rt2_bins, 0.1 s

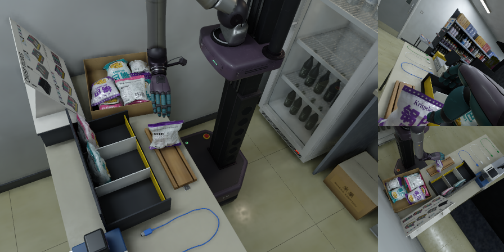R 383 136 1051, 12 45 -88, 24 85 47, 70, tips 15 1 125, 21 85 126, 4 86 125, -12 86 122, -27 88 109. Base. Camera 683 838 1896, -32 -55 -77, -90 42 8

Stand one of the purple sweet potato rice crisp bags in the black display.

0 128 128 128 128 128 128 80 128 126 129 128 125 128 128 126 128 128 128 128 128 128 128 128 128 128
